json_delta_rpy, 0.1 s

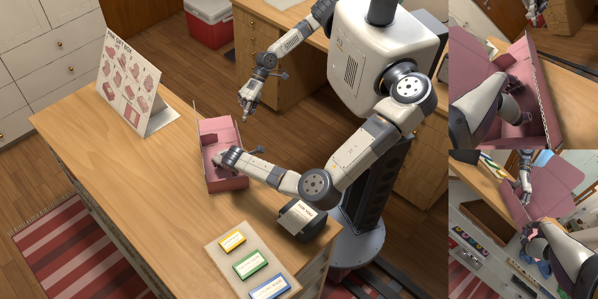R 331 -301 883, 20 14 -97, 79 56 24, 0, tips 33 78 95, 29 109 121, 5 41 64, -10 38 59, -22 37 55. L 500 -72 857, 0 0 -100, -8 100 -1, 50, tips 15 -16 123, 21 -81 125, 4 -81 125, -13 -82 122, -27 -85 109. Base. Camera 732 832 2092, -15 -62 -77, -95 32 -7

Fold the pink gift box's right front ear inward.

{"right": {"position": {"x": 13.4, "y": -1.0, "z": -0.4}}, "left": {"grip": 0.57}}
